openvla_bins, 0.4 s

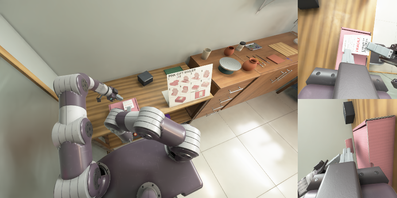R -150 77 853, -5 -75 66, 5 66 75, 0. L -217 -2 860, 47 35 81, 31 79 -52, 0. Base. Head -20 56. Camera 1635, 0 -56 -83

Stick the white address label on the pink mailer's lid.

119 134 130 128 129 130 0 128 128 128 128 128 128 0 128 128 128 128 128
